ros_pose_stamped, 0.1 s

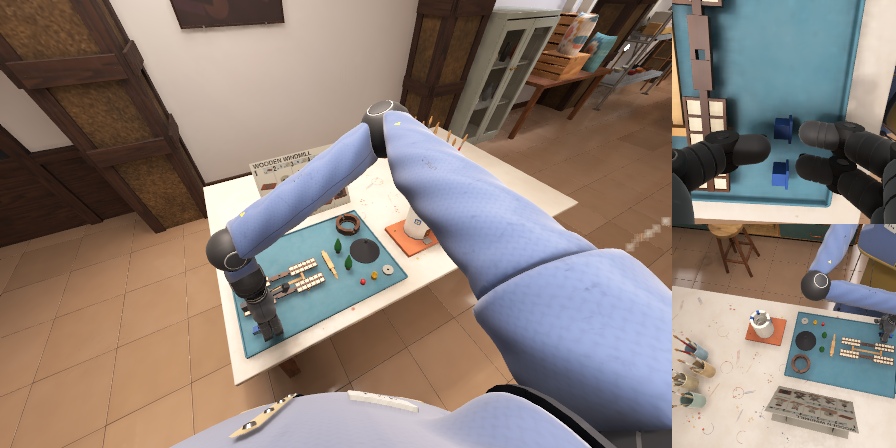R 410 191 52, 0 0 -100, -92 -40 0, 21, tips 0 -22 159, 15 21 160, -15 21 160. Base. Head -3 47. Camera 136 -5 785, 68 -3 -73, -5 -100 0
pose: {position: {x: 0.4098, y: 0.1907, z: 0.0517}, orientation: {x: -0.837, y: 0.547, z: -0.002, w: 0.001}}
gripper: {position: 0.0208}
thumb: {thumb_x: 0.0000, thumb_y: -0.0224, thumb_z: 0.1588}
index: {index_x: 0.0152, index_y: 0.0211, index_z: 0.1602}
middle: {middle_x: -0.0152, middle_y: 0.0208, middle_z: 0.1599}
base: {forward: 0.0000, left: 0.0000, turn_left: 0.000}
head: {pan: -0.048, tilt: 0.821}

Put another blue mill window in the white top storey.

pose: {position: {x: 0.4098, y: 0.1908, z: 0.0518}, orientation: {x: -0.835, y: 0.550, z: -0.002, w: 0.001}}
gripper: {position: 0.0207}
thumb: {thumb_x: 0.0000, thumb_y: -0.0225, thumb_z: 0.1587}
index: {index_x: 0.0152, index_y: 0.0212, index_z: 0.1602}
middle: {middle_x: -0.0152, middle_y: 0.0209, middle_z: 0.1598}
head: {pan: -0.045, tilt: 0.821}
